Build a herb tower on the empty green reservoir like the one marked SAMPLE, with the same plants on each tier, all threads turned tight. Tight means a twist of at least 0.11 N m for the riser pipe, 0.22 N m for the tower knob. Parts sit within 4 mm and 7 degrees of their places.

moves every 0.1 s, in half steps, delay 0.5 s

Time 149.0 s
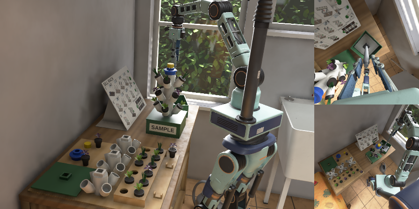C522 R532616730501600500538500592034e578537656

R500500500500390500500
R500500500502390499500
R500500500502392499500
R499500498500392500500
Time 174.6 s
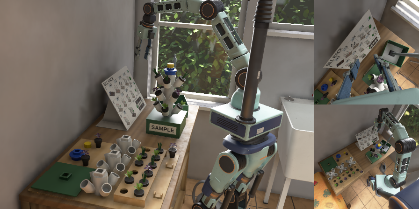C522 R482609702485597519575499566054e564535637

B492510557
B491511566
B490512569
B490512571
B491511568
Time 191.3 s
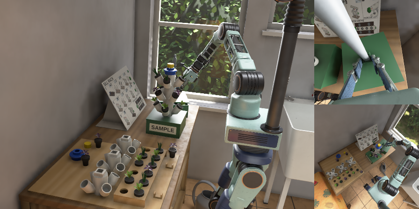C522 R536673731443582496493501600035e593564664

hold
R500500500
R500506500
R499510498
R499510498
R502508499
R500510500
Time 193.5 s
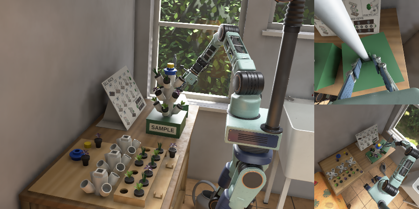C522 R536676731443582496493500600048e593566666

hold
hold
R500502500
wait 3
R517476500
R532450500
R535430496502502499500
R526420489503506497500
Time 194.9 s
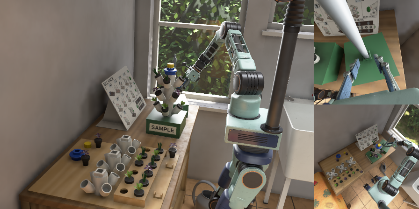C522 R540669731443582496494500600053e595563664

R498396465504514488500
R493396460504514488500
R490402453502514489500
R484406446501514489500
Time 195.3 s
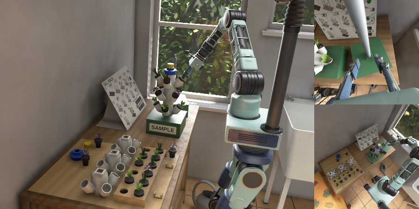C522 R544652727446584503500497600053e596547652

R478414438501514489500
R474416431501514489500
R469428424497512491500
R464436421495512491500
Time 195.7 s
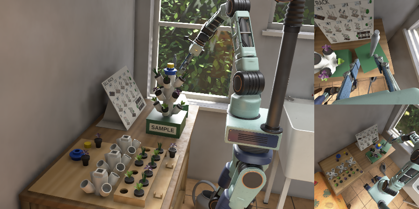C522 R543626718456589513512491599053e593531633

R460444414495512491500
R456450409495512493500
R453460406494512496500
R450468405492512496500
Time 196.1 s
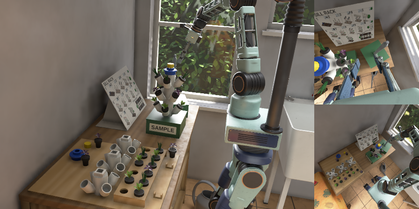C522 R538608704465592518522489597053e593522614

R449476403492512496500
R449482401492512496500
R451488401491510499500
R451496401491510499500
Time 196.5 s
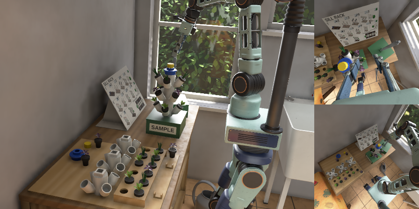C522 R529596685472594519530490595053e595519600

R454506399493512498500
R456514399493514498500
R460522397493514498500
R466530402496512499500
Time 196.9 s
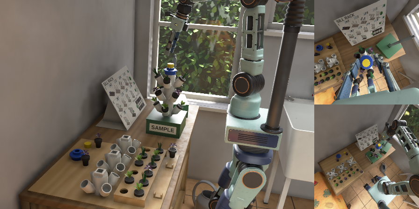C522 R519591664476596517539493592053e598517592

R468542403496512499500
R471550404496514499500
R474560407496514499500
R481564414498512501500
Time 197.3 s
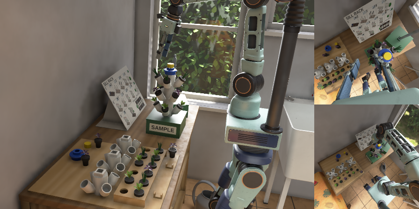C522 R509593642479597515547497588053e599517589

R486570416498512501500
R487574420497512499500
R487578420497514499500
R488580422498514501500
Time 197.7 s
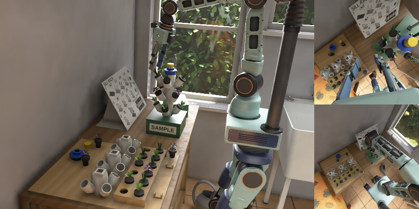C522 R502602621482597515556498583053e598517587

R490578423498512501500
R490580421498512501500
R488578424498512501500
R490578421498512501500
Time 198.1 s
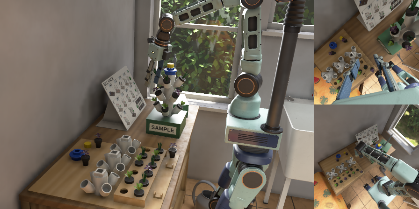C522 R499618603484597516564498577053e593518588

R490578421498512501500e426528494
R488578424498514501500
R489578426498514501500
R490578423498512501500
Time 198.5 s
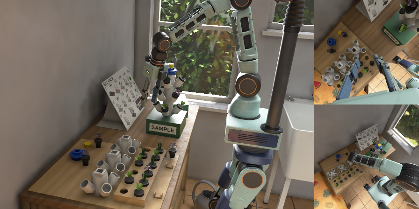C522 R496635587485597518571498570053e581520590

R490578421498512501500
R489576426498512501500
R490564436498510501500
R493550449498508501500
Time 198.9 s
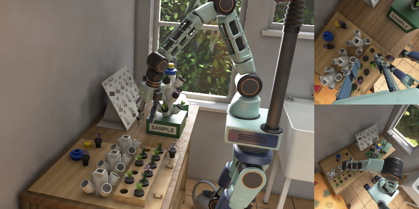C522 R494653570487597519578498563053e564526588

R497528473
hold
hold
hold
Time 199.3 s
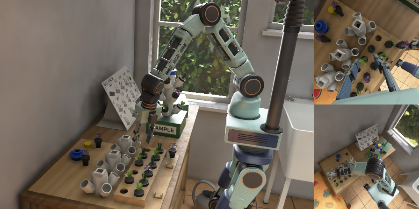C522 R491670553489598519583498556053e549537578

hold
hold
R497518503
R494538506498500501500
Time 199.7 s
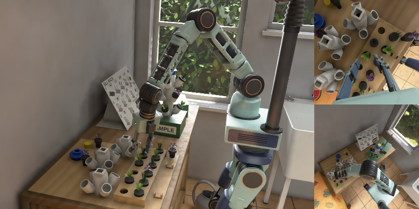C522 R490675548490598519585499553053e544542572

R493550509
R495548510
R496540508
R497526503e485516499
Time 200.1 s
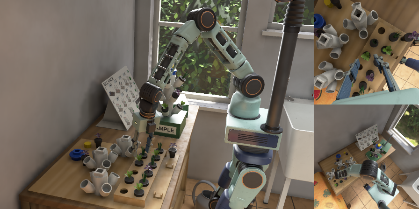C522 R490675548489598519584499554053e544542573

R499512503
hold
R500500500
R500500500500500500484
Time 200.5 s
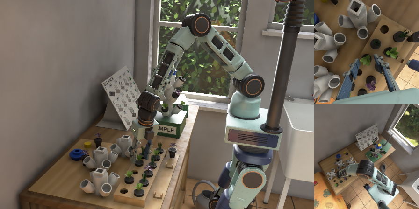C522 R489685550489598518584499553053e539547571

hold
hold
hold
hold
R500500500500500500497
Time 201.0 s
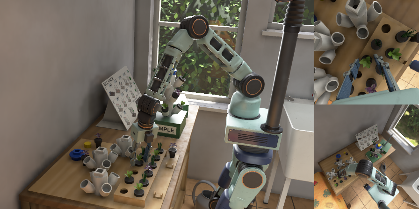C522 R489688551489598518584499554053e537549571

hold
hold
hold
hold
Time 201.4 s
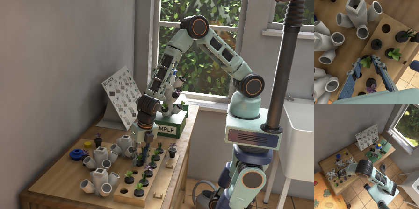C522 R489688551489598518584499554038e537549571

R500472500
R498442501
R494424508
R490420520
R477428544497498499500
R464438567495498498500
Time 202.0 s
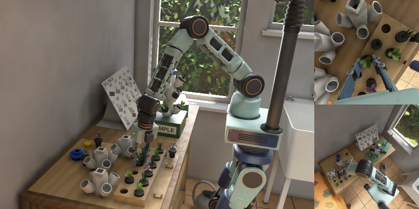C522 R489688551489598518584499554038e537549571

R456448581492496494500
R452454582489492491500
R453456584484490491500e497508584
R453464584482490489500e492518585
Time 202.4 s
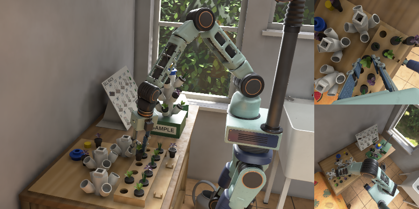C522 R488673553489598518584500554038e544541576

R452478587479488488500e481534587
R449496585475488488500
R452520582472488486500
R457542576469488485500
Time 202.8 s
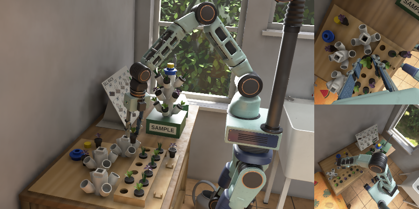C522 R479661569492599512582500557038e547537590

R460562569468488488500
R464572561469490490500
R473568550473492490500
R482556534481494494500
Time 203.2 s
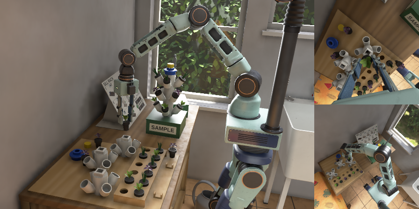C522 R469655587501600495578503563038e543545609

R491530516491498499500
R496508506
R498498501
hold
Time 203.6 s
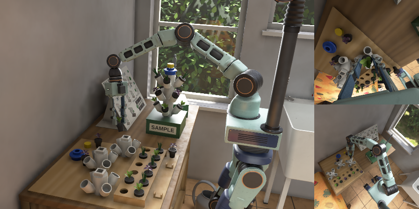C522 R460667602513595472572511568038e533568625

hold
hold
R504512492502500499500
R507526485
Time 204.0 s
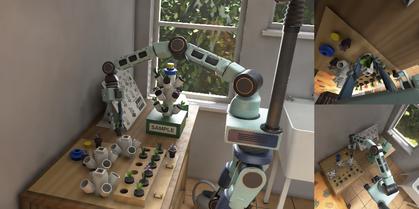C522 R458675607517591463571515569038e529581628

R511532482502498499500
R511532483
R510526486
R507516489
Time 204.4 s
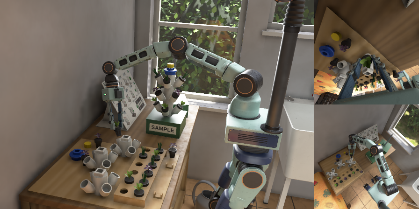C522 R458675607516592463571515569038e529581628

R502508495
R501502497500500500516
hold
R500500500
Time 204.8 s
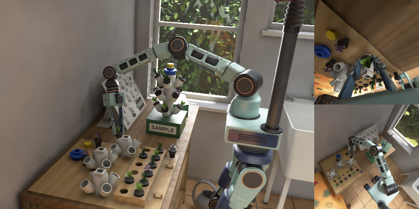C522 R460681604517592465571514569038e528581627

hold
hold
hold
R495476510
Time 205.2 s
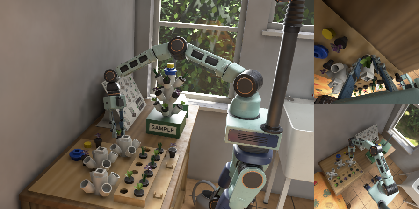C522 R461683602517592465571514569038e528581627

R491452518e508488506
R489436523
R491438518500498500500
R498446488503492503500
R508460455506484506500
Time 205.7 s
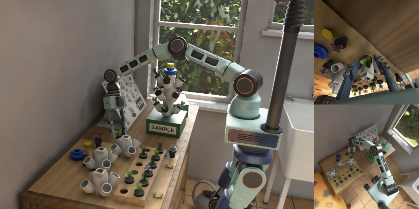C522 R461683602517592465571514569054e528581627

R518480424509478507500
R523496407510476509500
R525504402510476509500
R527504402508476510500e503462461
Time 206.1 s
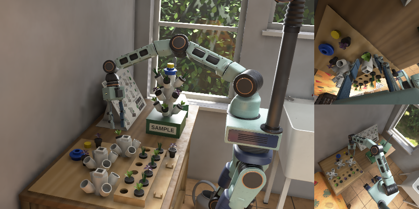C522 R459673606517592465571514569054e530578628

R527504400508476510500e503468461
R527506400506474511500
R527506400506474513500
R527506402506476513500
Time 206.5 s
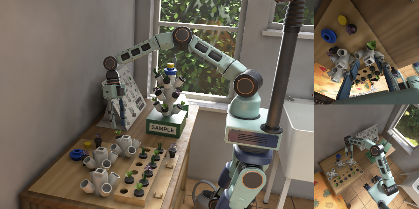C522 R462666592516595473559513580054e531567621

R527506400506476511500
R525508400506476511500
R525510402506478511500e496494444
R527512402506478511500
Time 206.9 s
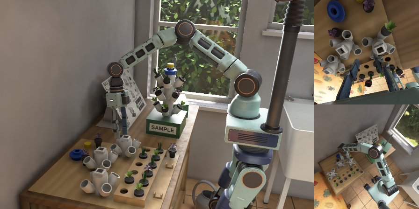C522 R467667573513597481544512589054e532560611

R527516400507478508500
R524518405511482507500
R522520418512486504500
R517518439510490503500
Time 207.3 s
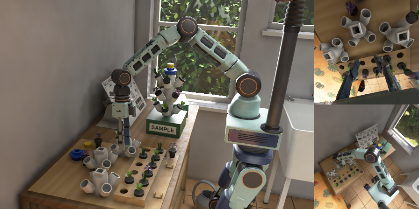C522 R473669551508599488525510596054e531555598

R510512467
R501502491503498501500
R499498503500500500500
hold
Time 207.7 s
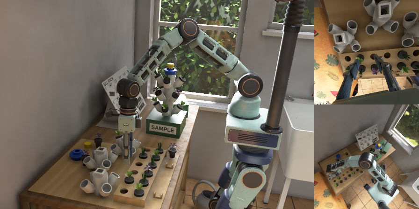C522 R479672527501600496507504600054e530556583

hold
hold
R500520500
R500540500
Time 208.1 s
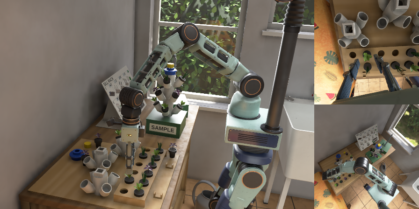C522 R481675519500600501502499600054e530558574

R500552500
R500550500e484530497
R502540499
R500528500
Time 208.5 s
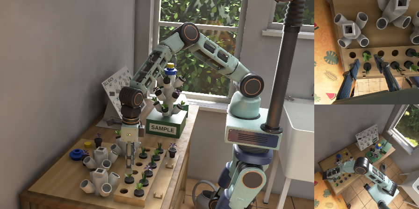C522 R481675519500600501502499600054e529558574

R500512500
hold
hold
R500500500500500500483
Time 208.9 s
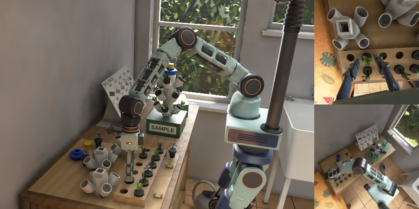C522 R481685519500600501502499600054e526563573

hold
hold
hold
hold
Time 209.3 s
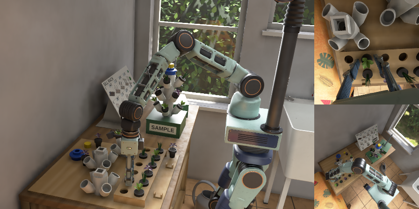C522 R481688519500600501502499600054e525566572

R500500500500500500497
hold
R500500500500500500496
R500500500500500500508
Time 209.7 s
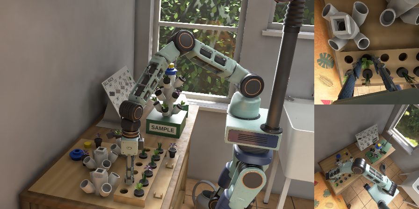C522 R481688519500600501502499600038e525566572

R500496500
R500470500
R499442504
R502436525508498504500
R506446547518498509500
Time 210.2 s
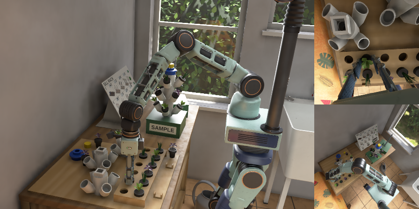C522 R481688519500600501502499600037e525566572

R507466569526498514500
R507486587531498517500
R508498597534498518500e530468481
R508504597534498518500e524476479
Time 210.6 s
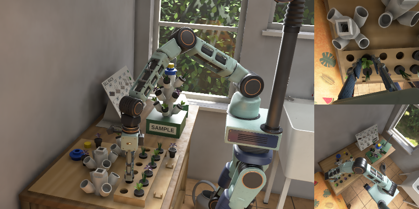C522 R481682519500600501502499600038e527562574

R507506599536498519500e522482471
R507504593534498520500
R507504580529498517500
R505502564524498513500
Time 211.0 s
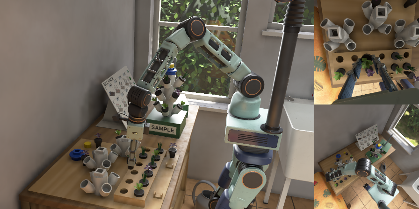C522 R482674531492599515501485599038e535551572

R504502535
R501502510
R501500502
hold
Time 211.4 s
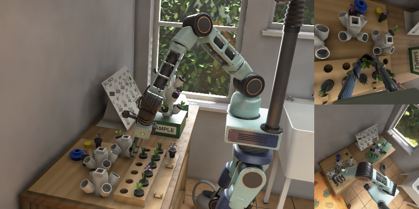C522 R484675552478590538504461592038e540546567

hold
R496514508501500502500
R491528516
R488534521
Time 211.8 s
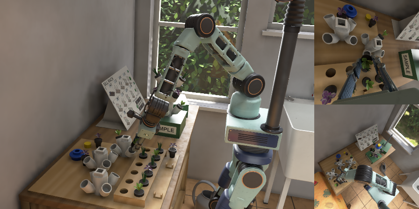C522 R484675563471582550506450586038e542546564

R488530519
R493524515
R493518511
R496510506
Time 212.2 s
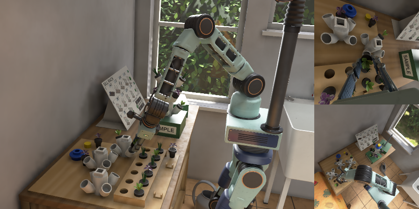C522 R484677565470581550506450586038e541547563

R501504502500500500516
R502500499
hold
hold
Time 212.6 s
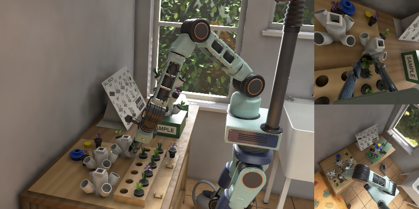C522 R482682568470581550507450586038e538551563

hold
hold
R506478487
R515456476
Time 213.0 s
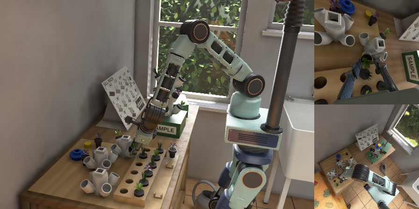C522 R482684569470581550507450586049e537552563

R522444467
R524444471499498498500
R530440488493494492500
R538438512489490487500
R542444534485486482500
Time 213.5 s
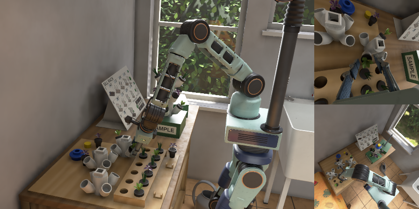C522 R482682568470581550507450586054e538550563

R541456545481484477500
R539470546480484473500
R537482538482484472500
R529496522484484474500
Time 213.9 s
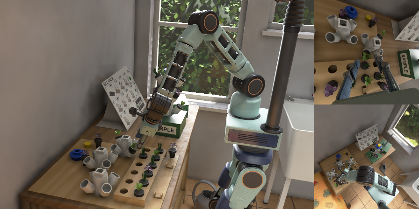C522 R488670562471583547503451587054e546541565

R524506509484482474500
R521520495484482472500
R517532481486482471500e454530539
R512544468488482470500
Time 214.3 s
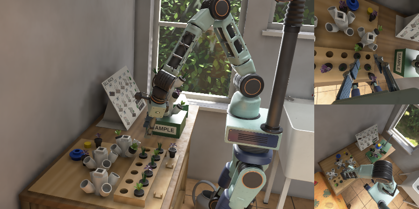C522 R497660571480592533486464592054e559530580

R509554459488484472500
R506554456490486476500
R504544463493490481500
R501524478497494491500
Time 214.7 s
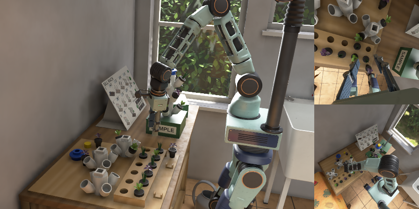C522 R503661573496598520468480593054e558530590

R499508492
hold
hold
hold
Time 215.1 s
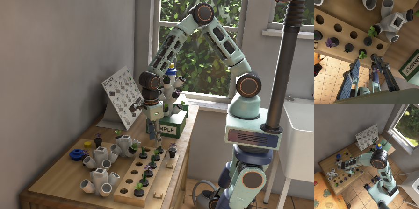C522 R505671565515598512455496589054e544541595

hold
R503520503
R506540506
R509550507
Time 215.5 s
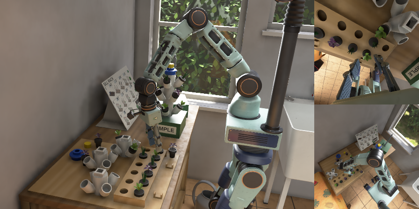C522 R505674562519598511452500588054e540544594

R511548507
R508538504
R505528502
hold
